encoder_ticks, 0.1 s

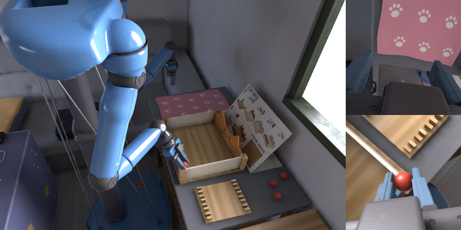R joints -42 -36 127 -35 -86 83, 280 -207 152, 45 -36 -82, -64 -77 -1, 29. L joints 35 4 112 0 -115 -35, 378 426 203, 0 0 -100, 0 -100 0, 94. Torso joints 778. Base. Camera 55 -866 1082, 19 72 -67, 97 -25 0
1567,1638,3491,1649,1074,2994,29,2450,2092,3318,2049,738,1647,94,778,0,0,2048

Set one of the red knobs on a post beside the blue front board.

1557,1636,3486,1650,1072,3006,0,2451,2091,3318,2049,738,1646,94,778,0,0,2048
